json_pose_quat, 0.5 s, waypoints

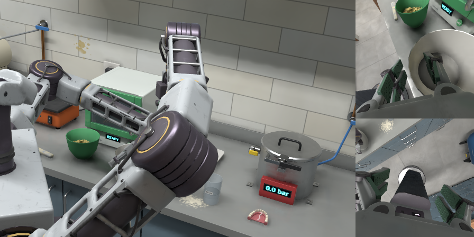R 426 64 402, 0 0 -100, 0 -100 0, 112. L 419 482 81, -35 56 -75, 84 54 1, 53. Camera 20 -925 929, 35 84 -42, 93 -35 8
{"right": {"position": [0.426, 0.064, 0.402], "rotation": [0.001, 1.000, 0.000, -0.001], "gripper": 0.112}, "left": {"position": [0.419, 0.482, 0.081], "rotation": [0.310, -0.448, -0.820, -0.173], "gripper": 0.053}}

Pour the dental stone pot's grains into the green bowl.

{"right": {"rotation": [0.000, 1.000, 0.000, 0.000]}, "left": {"position": [0.416, 0.478, 0.147], "rotation": [0.263, -0.462, -0.836, -0.136]}}
